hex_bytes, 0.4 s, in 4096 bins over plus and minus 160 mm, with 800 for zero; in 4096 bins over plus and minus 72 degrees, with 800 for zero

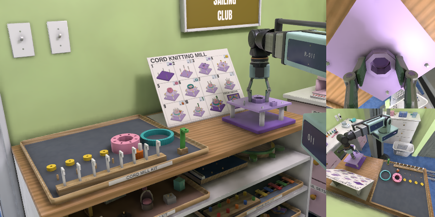R 354 321 1174, 0 100 0, 97 0 -26, 50. Base. Camera 421, -1 28 96, 100 5 0

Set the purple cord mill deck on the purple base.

8027FE82680080080095D800800800
